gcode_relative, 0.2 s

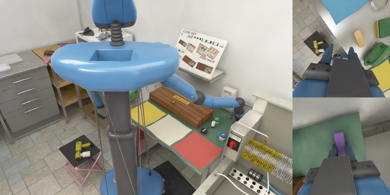R 216 -843 884, 21 -28 -94, -76 -65 2, 28. L 545 223 1006, 35 -1 -94, -1 -100 0, 50. Base. Camera -1072 -181 1949, 83 4 -56, 5 -100 0

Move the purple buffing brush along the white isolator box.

T1 G91 G1 X2.8 Y3.5 Z1.2 A0.3 B-0.3 C0.0 S22.9
M100 (base) -0.1 -0.1 -0.1
